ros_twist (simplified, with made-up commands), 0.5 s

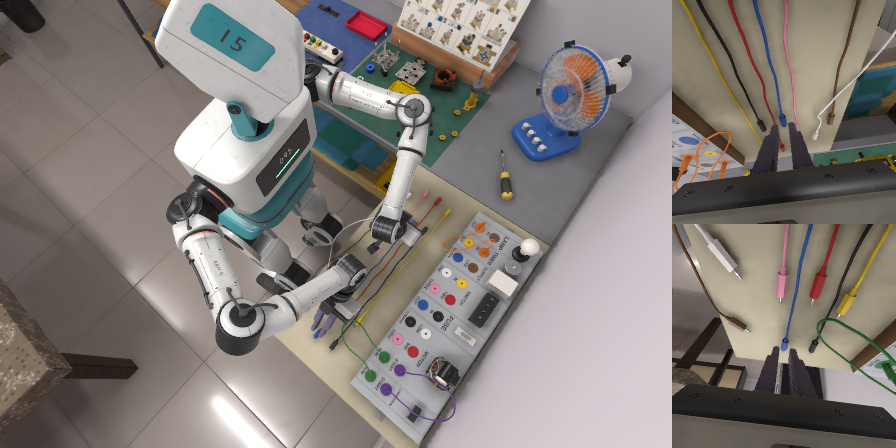R 398 -279 40, -8 -57 -82, 99 -14 0, 18. L 459 150 41, 9 57 -82, -99 15 0, 18. Base. Camera 564 -332 1096, -26 31 -91, 84 54 -6

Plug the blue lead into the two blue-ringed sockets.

right_twist: {linear: {x: -0.001, y: -0.007, z: -0.039}, angular: {x: 0.00, y: 0.00, z: 0.00}}
right_gripper: {position: 0.018}
left_twist: {linear: {x: 0.002, y: 0.007, z: -0.041}, angular: {x: 0.00, y: 0.00, z: 0.00}}
left_gripper: {position: 0.018}
cmd_vel: {linear: {x: 0.000, y: 0.000}, angular: {z: 0.000}}
